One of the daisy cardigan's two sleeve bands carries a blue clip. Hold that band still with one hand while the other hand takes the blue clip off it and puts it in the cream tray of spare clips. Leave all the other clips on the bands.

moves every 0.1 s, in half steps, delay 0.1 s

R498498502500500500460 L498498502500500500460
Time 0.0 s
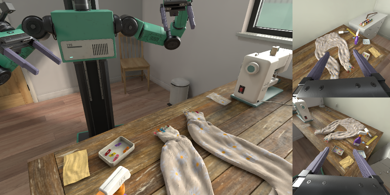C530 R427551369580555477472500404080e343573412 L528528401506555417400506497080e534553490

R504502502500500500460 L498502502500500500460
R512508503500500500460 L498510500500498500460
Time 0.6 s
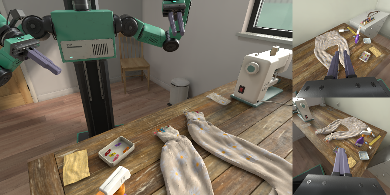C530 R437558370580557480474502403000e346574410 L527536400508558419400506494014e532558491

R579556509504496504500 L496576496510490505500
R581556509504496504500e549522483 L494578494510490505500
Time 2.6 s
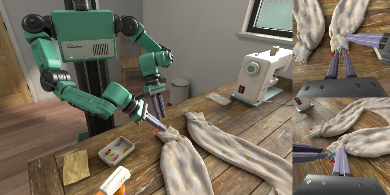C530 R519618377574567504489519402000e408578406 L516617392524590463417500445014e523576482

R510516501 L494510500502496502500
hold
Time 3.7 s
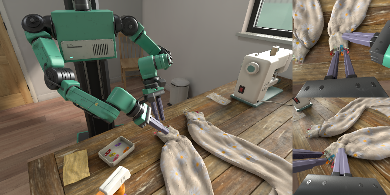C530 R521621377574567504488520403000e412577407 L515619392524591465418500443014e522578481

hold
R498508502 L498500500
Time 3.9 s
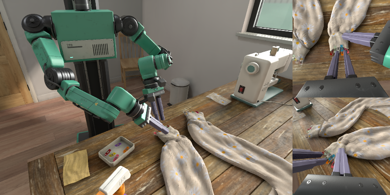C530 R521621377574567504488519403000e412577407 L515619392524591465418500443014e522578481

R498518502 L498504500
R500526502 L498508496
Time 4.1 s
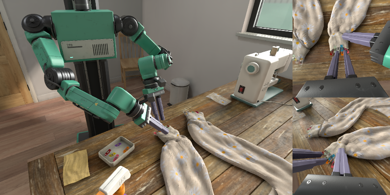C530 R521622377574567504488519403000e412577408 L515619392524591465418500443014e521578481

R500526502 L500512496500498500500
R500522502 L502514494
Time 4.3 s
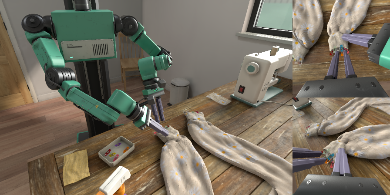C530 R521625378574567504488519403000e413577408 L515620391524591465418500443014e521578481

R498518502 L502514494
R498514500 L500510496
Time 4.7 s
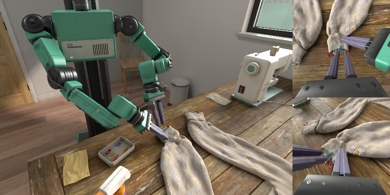C530 R521630378574567504488519403000e415576409 L516623390524591466418500442014e520579480

L498498500500498500500
hold
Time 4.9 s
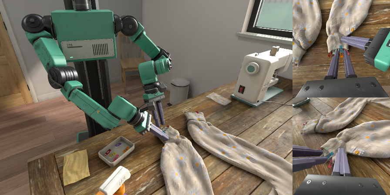C530 R521630378574567504488519403000e415576409 L515623390524591466418500442014e520579480

hold
hold
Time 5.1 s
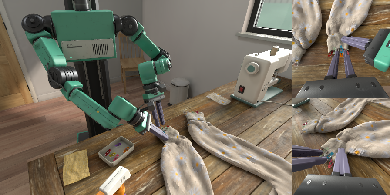C530 R521630378574567504488519403000e415576409 L515623390524591466419500441014e520579479

R496504502 L502504496
L505512492
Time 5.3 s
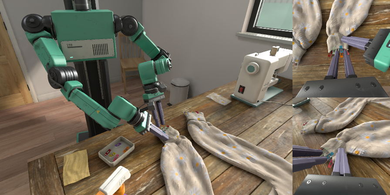C530 R521630378574567504488519403000e414576409 L515623390524591466419500441014e520579479

R498504500 L505516490
L505518490
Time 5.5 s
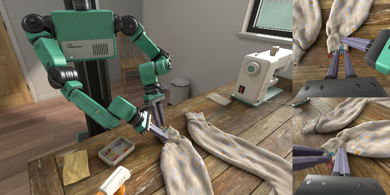C530 R521630378575567504488519403000e415576409 L516625389525591466419500441014e520580479

L503516492
L502514496500498498500
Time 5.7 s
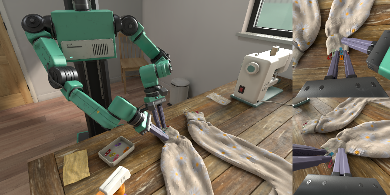C530 R521630378575567504488519403000e415576409 L517627388525591466419500441014e519580478

L500512500
L500510500
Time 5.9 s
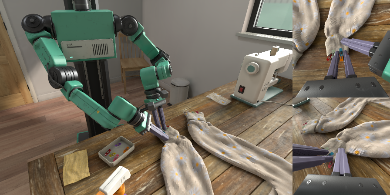C530 R521630378575567504488519403000e415576409 L517628387525591466419500441014e519581478

hold
L498502500
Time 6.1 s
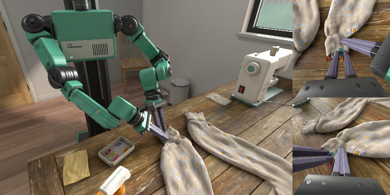C530 R521630378575567504488519403000e415576409 L517630387526591466420501441014e519581478

hold
hold
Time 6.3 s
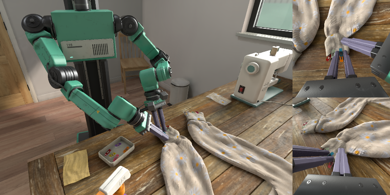C530 R521630378575567504488519403000e415576409 L517630387526591466420501441014e519581478

hold
L500502500
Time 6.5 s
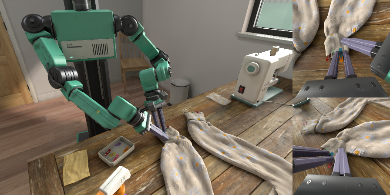C530 R521630378575567504488519403000e415576409 L517630387526591466420501441014e519581478

L500504500500500500491
hold
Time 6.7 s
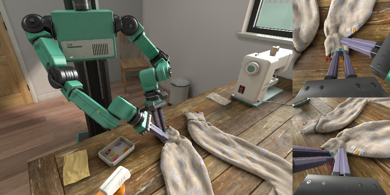C530 R521630378575567504488519403000e415576409 L517630387526591466420501441014e518581478

hold
hold
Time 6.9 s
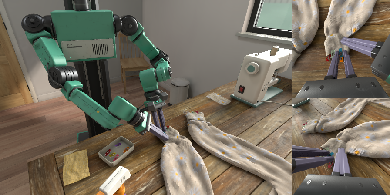C530 R521630378575567504488519403000e415576409 L517630387526591466420501441009e518581478

hold
L500496502
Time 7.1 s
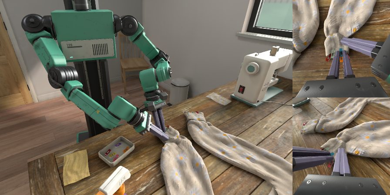C530 R521630378575567504488519403000e415576409 L517630387526591466420501441009e518581478

L500492502
L498490500
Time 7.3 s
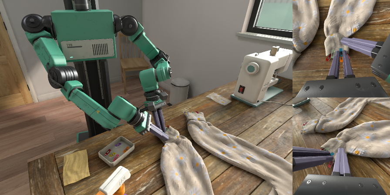C530 R521630378575567504488519403000e415576409 L517630387526591466420501441009e519581478

L496490500
L494490506
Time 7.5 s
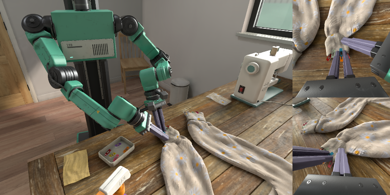C530 R521630378575567504488519403000e415576409 L517629387526591466420501441009e519581478

L493490510
L489492515
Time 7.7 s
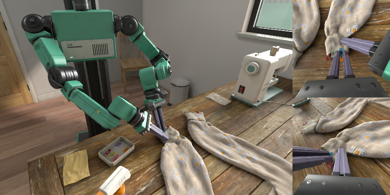C530 R521630378575567504488519403000e415576409 L517628388526591466420501441009e519581478

L487492515
L487492515
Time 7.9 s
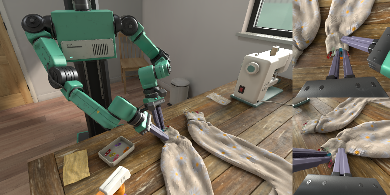C530 R521630378575567504488519403000e415576409 L516628389525591466420500441009e519580479

L489488515
L491478513e501498508
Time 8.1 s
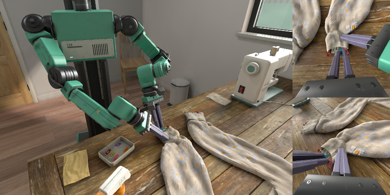C530 R521630378575567504488519403000e415576409 L514627391526591466419500441009e520580481

L493470508e500500502
L496474504
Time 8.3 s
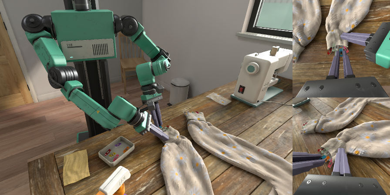C530 R521630378575567504488519403000e415576409 L513624393525591466419500441009e520579481

L498484502500500500500
L500492500
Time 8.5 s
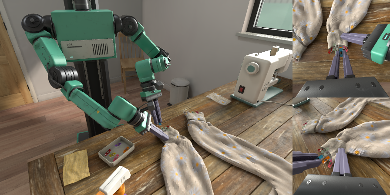C530 R521630378575567504488519403000e415576409 L513621393525591466420500441009e520579481

hold
hold
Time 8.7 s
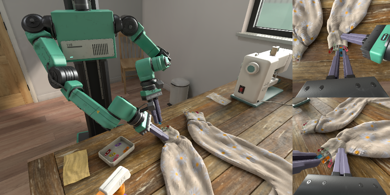C530 R521630378575567504488519403000e415576409 L513621393525591466419500441009e520579481

L498500500
hold
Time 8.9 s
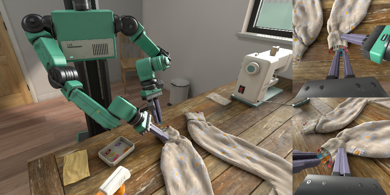C530 R521630378575567504488519403000e415576409 L513621393525591466419500441009e520579481

hold
hold
L498500500
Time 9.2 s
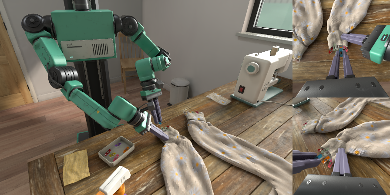C530 R521630378575567504488519403000e415576409 L513621393525591466419500441009e520579481

hold
hold
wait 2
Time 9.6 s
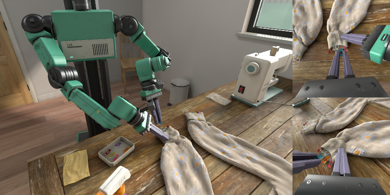C530 R521630378575567504488519403000e415576409 L513621393525591466419500441009e520579481

hold
hold
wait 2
